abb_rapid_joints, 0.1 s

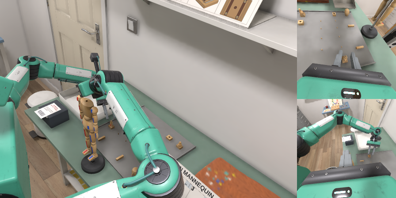R joints 107 10 -82 103 -53 43 -22, 385 232 1201, -28 78 -56, 94 33 0, 0. L joints 68 73 -85 83 -40 74 -100, 539 425 860, -4 -79 -62, -100 6 0, 27. Torso joints 591. Base. Camera 247 -639 1795, 34 73 -60, 92 -39 5
T_ROB_R: MoveAbsJ [107.4,10.2,-82.4,102.6,-52.8,42.5,-22.3], vmax, fine, tool0;
T_ROB_R: g_MoveTo 0.0;
T_ROB_L: MoveAbsJ [67.8,73.4,-85.1,83.0,-40.2,74.3,-100.1], vmax, fine, tool0;
T_ROB_L: g_MoveTo 27.0;
Set_torso [590.9];
Set_base [0.0,0.0,0.0];

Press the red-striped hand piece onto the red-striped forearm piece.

T_ROB_R: MoveAbsJ [107.8,7.3,-84.2,101.9,-54.5,40.5,-20.8], vmax, fine, tool0;
T_ROB_L: MoveAbsJ [67.9,73.5,-85.1,83.2,-40.4,74.2,-99.8], vmax, fine, tool0;
Set_base [0.1,0.2,0.0];
